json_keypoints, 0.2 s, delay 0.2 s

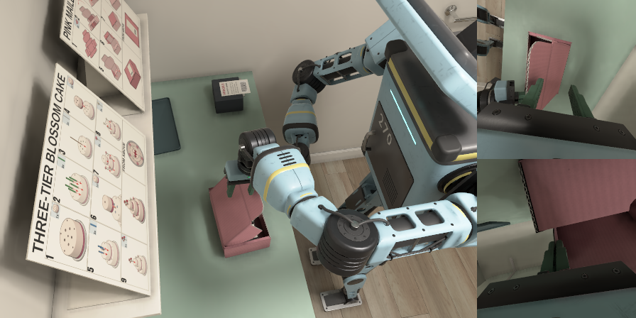R 487 -90 110, 96 14 -25, -14 99 0, 2. L 495 32 246, 20 3 -98, 97 12 20, 50. Base. Camera 558 560 1184, -6 -56 -83, -99 12 0
{"right": {"points": [371.5, -106.2, 139.5, 488.2, -100.6, 109.9, 485.0, -78.6, 110.0]}, "left": {"points": [470.9, 28.7, 363.2, 528.9, 36.6, 252.6, 460.5, 28.0, 238.5]}, "base": [0.0, 0.0, 0.000]}

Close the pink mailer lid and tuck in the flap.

{"right": {"points": [372.3, -106.4, 138.6, 488.6, -99.8, 107.9, 485.7, -80.0, 107.9]}, "left": {"points": [450.0, 26.1, 302.4, 513.4, 34.2, 195.0, 445.8, 26.0, 177.5]}, "base": [-0.1, 0.2, -0.001]}
